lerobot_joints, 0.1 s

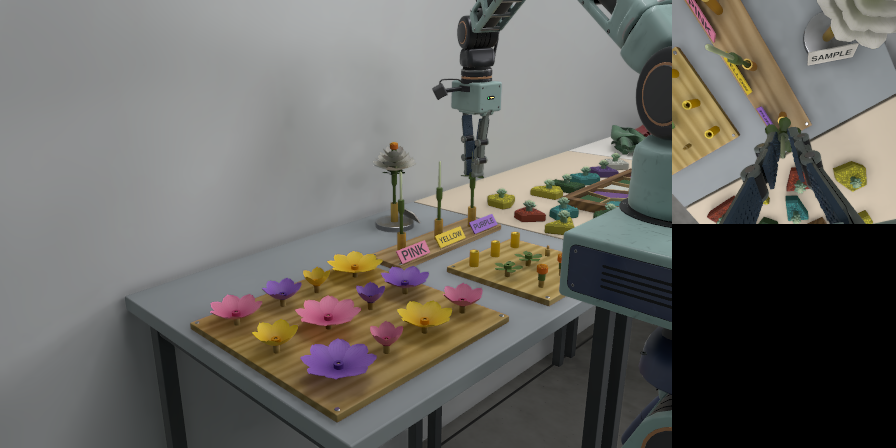R joints 28 52 -3 68 2 60 -106, 574 -307 135, 0 0 -100, 97 -26 0, 17. Torso joints 384. Base. Camera -254 817 475, 71 -62 -32, -67 -75 -4
{"j1.pos": 27.9, "j2.pos": 52.2, "j3.pos": -2.6, "j4.pos": 67.8, "j5.pos": 2.1, "j6.pos": 60.2, "j7.pos": -105.7, "grip.pos": 13, "t1.pos": 383.7, "forward.pos": 0.0, "left.pos": 0.0, "turn_left.pos": 0.0}

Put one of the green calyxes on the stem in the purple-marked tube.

{"j1.pos": 27.9, "j2.pos": 52.6, "j3.pos": -2.6, "j4.pos": 67.6, "j5.pos": 2.0, "j6.pos": 60.2, "j7.pos": -105.7, "grip.pos": 20, "t1.pos": 383.5, "forward.pos": -0.1, "left.pos": 0.0, "turn_left.pos": 0.0}
